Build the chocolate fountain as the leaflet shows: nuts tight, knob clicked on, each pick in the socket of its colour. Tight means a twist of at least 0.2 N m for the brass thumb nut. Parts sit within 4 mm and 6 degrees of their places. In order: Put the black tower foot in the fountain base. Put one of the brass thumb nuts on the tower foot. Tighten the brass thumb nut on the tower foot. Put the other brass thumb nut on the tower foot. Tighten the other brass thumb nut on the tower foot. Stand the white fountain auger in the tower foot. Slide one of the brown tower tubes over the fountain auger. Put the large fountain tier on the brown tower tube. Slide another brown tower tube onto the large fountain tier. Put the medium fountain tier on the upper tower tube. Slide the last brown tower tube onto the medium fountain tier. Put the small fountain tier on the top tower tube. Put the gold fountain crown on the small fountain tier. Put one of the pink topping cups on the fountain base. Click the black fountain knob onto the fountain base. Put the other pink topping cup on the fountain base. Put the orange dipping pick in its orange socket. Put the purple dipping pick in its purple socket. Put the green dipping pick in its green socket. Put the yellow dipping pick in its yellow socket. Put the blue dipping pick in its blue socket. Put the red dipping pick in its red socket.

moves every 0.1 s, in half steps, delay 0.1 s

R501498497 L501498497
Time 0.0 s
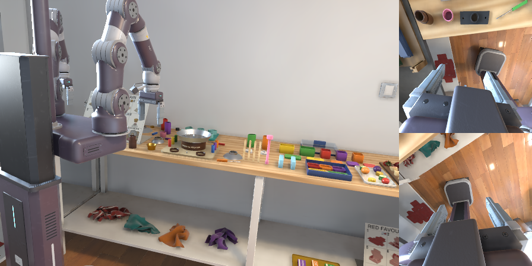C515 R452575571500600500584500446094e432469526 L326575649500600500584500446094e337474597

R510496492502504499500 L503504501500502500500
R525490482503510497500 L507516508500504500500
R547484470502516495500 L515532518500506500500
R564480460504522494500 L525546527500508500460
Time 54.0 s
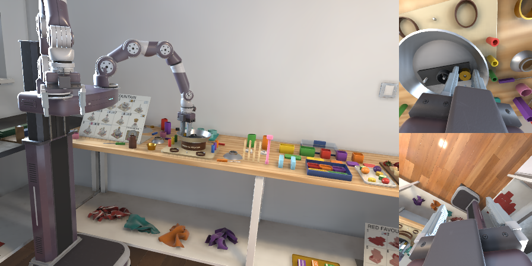C515 R396553484500600500413500452094e371450530 L487616671501600501415500553033e453498663

L498500502500402500500
L500498500500402500500
L498498500500402500500
L498498500500402500500
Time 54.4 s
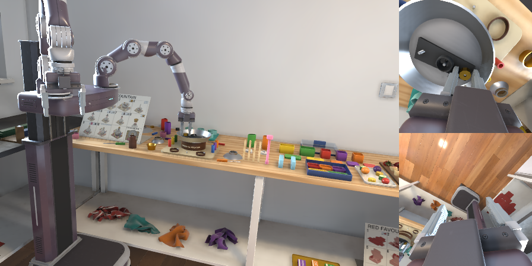C515 R396553484500600500412500452094e371450530 L488616671500600500401500485033e453499663

L498498500500400498500
L498498500500400498500
L498498500500402500500
L498498500500402500500
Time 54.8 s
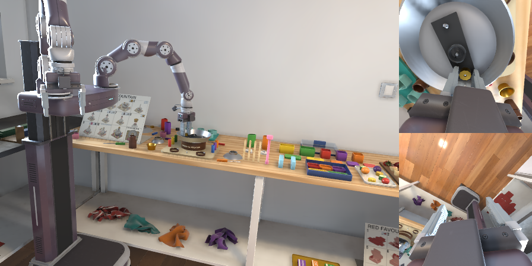C515 R396553484500600500413500452094e371450530 L488616671501600500436501423033e453499663

L498498500500408500482
L498498500500442500500
L498498500500478500500
hold
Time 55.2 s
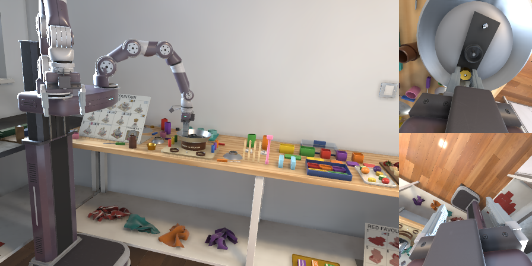C515 R396553484500600500412500452094e371450530 L488615671500600501491501400026e453499663

hold
hold
hold
L498498500500526500500
L498498500500550500500
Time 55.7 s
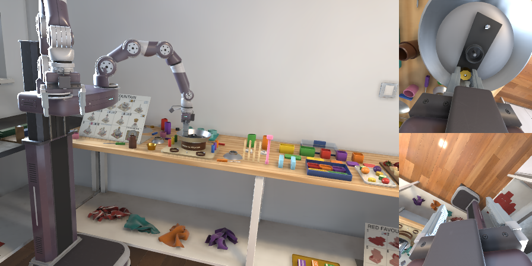C515 R396553484500600500413500452094e371450530 L488615671500600501491501400025e453499663

L498498500500562500500
L498498500500564500500
L498498500500564500500
L498498500500562500500
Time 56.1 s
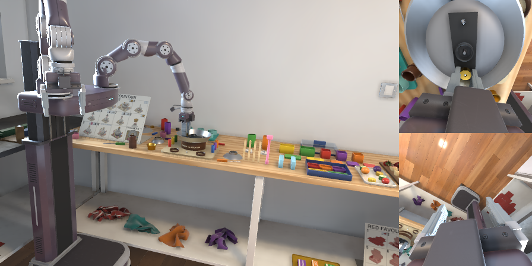C515 R396553485500600500413500452094e371450530 L488616671501600501448501414025e453499663

L498498500500562500500
L498498500500564500500
L498498500500564500500
L498498500500500500500
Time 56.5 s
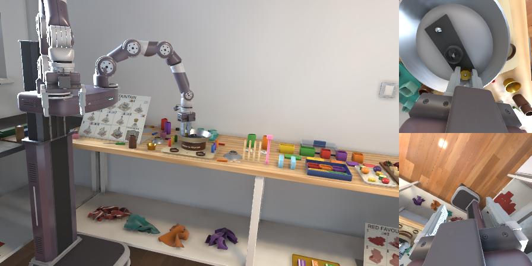C515 R396553485500600500413500452094e371450530 L488616671501600500416501445026e453499663

hold
hold
hold
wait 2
L498498500500504500500
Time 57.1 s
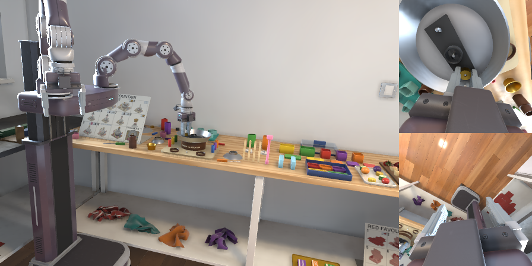C515 R396553485500600500412500452094e371450530 L488616671501600500420501441025e453499663

L498498500500508500500
hold
L498498500500508500500
hold
hold
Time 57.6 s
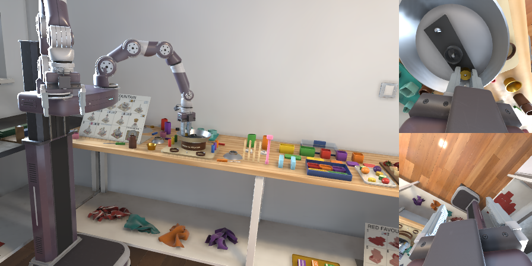C515 R396553484500600500413500452094e371450530 L488616671500600500419501442025e453499663

L498498500500504500511
hold
hold
hold
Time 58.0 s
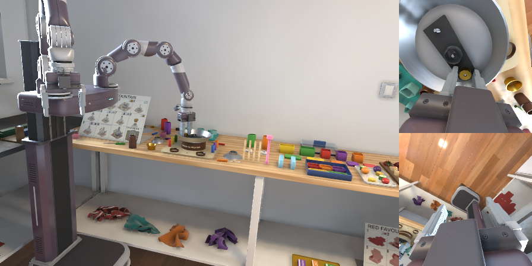C515 R396553484500600500412500452094e371450530 L488616671500600500418500443036e453499663

L498486500
L498472502
L494456508500492498500
L485446519500482496508
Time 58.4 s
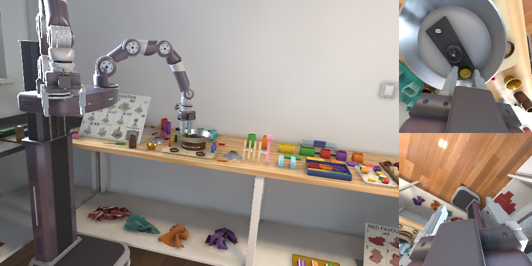C515 R396553485500600500412500452094e371450530 L488613672501600500417501444036e452497663

L474440541500472496500
L463442562500466496500
L458448574500462494500
L454456580500460494500
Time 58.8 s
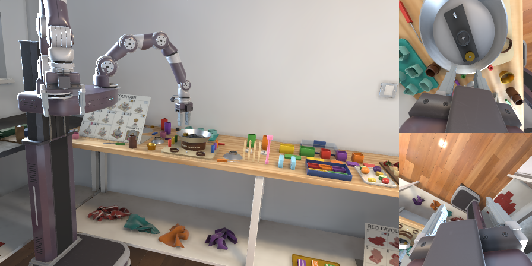C515 R396554484500600500413500452094e371450530 L484603678503600501427503432044e445486667

L452464580500460496500
L452470580502462496500
L450474583502462494500
L448478587500460494500
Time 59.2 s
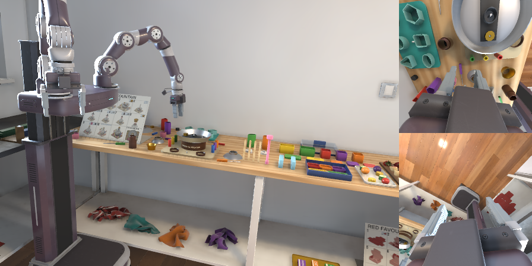C515 R396553485500600500412500452094e371450530 L474593696508600502452506413044e436479676

L448484589500460494500
L448488589502460496500
L448492591502460496500
L448498589502460494500
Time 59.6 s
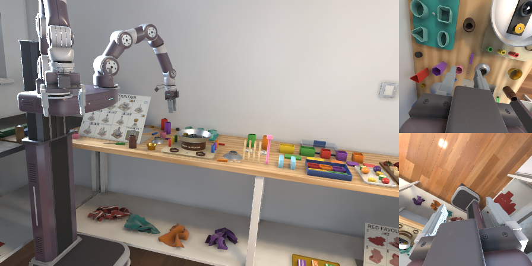C515 R395553485500600500412500452094e371450530 L463590714512599505479507403044e427477685

L446502589500460494500
L446506589500460494500
L448510589502460496500
L448516589502460496500
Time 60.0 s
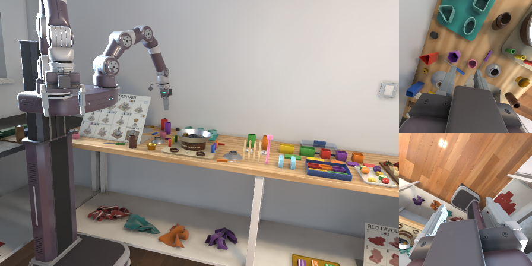C515 R395553485500600500412500452094e371450530 L454590731514599507504507400044e419479694

L448520587502460494500
L450524587502460494500
L450530585502460494500
L450536583502460494500
